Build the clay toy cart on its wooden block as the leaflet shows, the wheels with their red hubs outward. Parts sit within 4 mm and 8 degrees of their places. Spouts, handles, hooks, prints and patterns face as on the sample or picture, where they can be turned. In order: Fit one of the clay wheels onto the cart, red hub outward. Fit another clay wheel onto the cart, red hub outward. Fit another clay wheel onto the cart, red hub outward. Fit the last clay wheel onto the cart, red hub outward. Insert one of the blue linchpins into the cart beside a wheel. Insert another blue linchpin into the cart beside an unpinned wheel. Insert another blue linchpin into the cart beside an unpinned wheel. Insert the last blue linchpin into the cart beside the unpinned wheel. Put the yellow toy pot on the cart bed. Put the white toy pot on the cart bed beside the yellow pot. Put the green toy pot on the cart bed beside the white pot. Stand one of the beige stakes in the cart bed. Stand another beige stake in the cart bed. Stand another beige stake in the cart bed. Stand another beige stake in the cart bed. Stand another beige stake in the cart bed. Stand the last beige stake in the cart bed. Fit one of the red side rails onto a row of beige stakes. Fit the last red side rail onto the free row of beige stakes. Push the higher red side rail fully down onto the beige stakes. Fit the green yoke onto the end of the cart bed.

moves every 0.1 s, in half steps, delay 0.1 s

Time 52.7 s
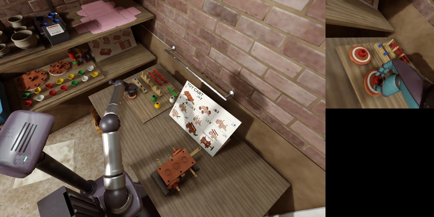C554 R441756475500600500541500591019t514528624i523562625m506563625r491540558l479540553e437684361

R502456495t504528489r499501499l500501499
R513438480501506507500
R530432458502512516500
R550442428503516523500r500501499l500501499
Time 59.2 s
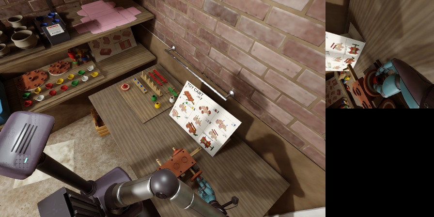C554 R552741310442501581539588527019t515528624i523563625m506563625r490543556l478542551e504665288

hold
hold
R491498511
R481498522
R475498531
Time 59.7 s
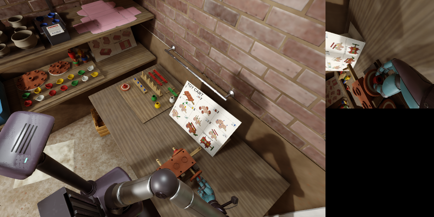C554 R551741311442501582539588527019t515528624i523563625m506563625r490543556l478542551e503664289

R475498532
R475498531
R477498527
R483498519
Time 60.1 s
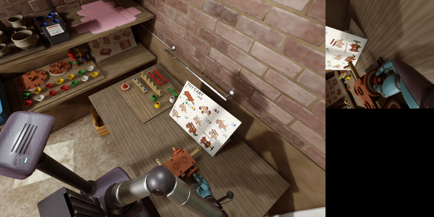C554 R547741316442501582539588527019t515528624i523563625m506563625r490543556l478542551e500662291

R491498509
hold
hold
Rt503521493i498487496m500491496
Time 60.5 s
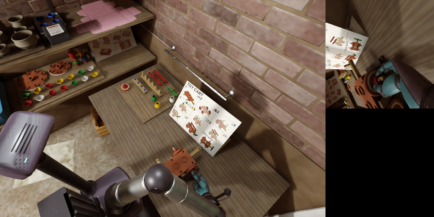C554 R545741318442501581539588527019t515528624i523563625m506563625r490543556l478542551e499661292

Rt501507498i499496499m500497499
Rt500499500i500501500m500501500
Rt500497500i500503500m500503500
Rt500495500i500505500m500504500
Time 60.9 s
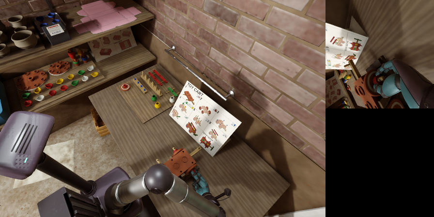C554 R545741318442501581539588527024t514526624i524565626m506565625r490543556l478542551e499661291

Rt501487500i500514500m500514500r500500503l500498504
Rt500490500m500515500r500499504l500499503
Ri500508500m500509500r500498507l501498506
Rt500499500m500502500r500499504
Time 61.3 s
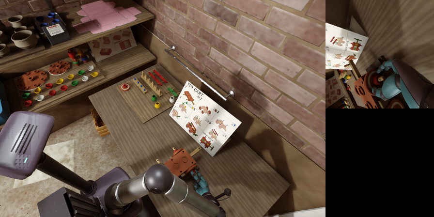C554 R545741318442501581539588527048t515516624i524578626m506579625r490541561l479540556e499661291

Rm500498500r500501503l500500503
R499500497r500500502l500500502
R510500483l500500502
R522498466
